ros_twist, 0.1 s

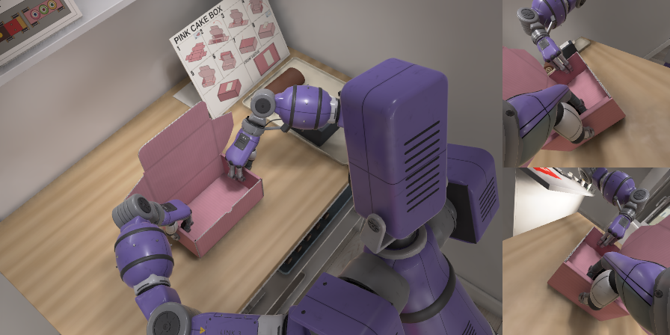R 544 -122 63, -1 3 -100, 3 100 3, 5, tips 16 37 124, 23 57 124, 6 57 124, -11 44 56. L 556 124 56, -2 5 -100, 3 100 5, 5, tips 15 -33 125, 22 -53 124, 6 -53 124, -10 -44 55. Base. Camera 0 474 1178, 39 -45 -80, -78 -63 -2

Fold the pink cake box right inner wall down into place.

right_twist: {linear: {x: 0.096, y: -0.008, z: 0.014}, angular: {x: 0.00, y: -0.04, z: 0.09}}
right_gripper: {position: 0.000}
right_thumb: {thumb_x: 0.000, thumb_y: 0.000, thumb_z: 0.000}
right_index: {index_x: 0.000, index_y: 0.000, index_z: 0.000}
right_middle: {middle_x: 0.000, middle_y: 0.000, middle_z: 0.000}
right_ring: {ring_x: 0.000, ring_y: 0.000, ring_z: 0.000}
left_twist: {linear: {x: 0.073, y: -0.004, z: 0.012}, angular: {x: 0.02, y: 0.03, z: 0.04}}
left_gripper: {position: 0.000}
left_thumb: {thumb_x: 0.000, thumb_y: 0.000, thumb_z: 0.000}
left_index: {index_x: 0.000, index_y: 0.000, index_z: 0.000}
left_middle: {middle_x: 0.000, middle_y: 0.000, middle_z: 0.000}
left_ring: {ring_x: 0.000, ring_y: 0.000, ring_z: 0.000}
cmd_vel: {linear: {x: 0.000, y: 0.000}, angular: {z: 0.00}}
